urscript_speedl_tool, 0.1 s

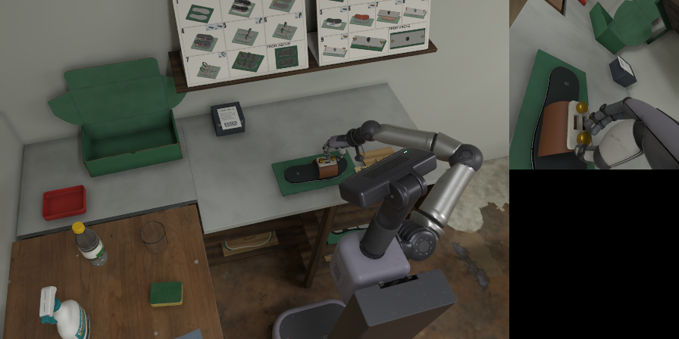R 310 1178 941, 1 100 0, -90 1 44, 22, tips 13 22 104, 20 57 105, 6 57 105, -8 34 55. Base. Camera 1274, 1 80 60, 100 -2 0

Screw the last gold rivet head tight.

speedl(in_tool([-0.006, -0.007, -0.004, 0.00, -0.01, -2.11]), a=5)
rq_move(186)
set_thumb([0.000, 0.000, 0.000])
set_index([0.000, 0.000, 0.000])
set_middle([0.000, 0.000, 0.000])
set_ring([0.000, 0.000, 0.000])
set_base([0.000, 0.000, 0.00])
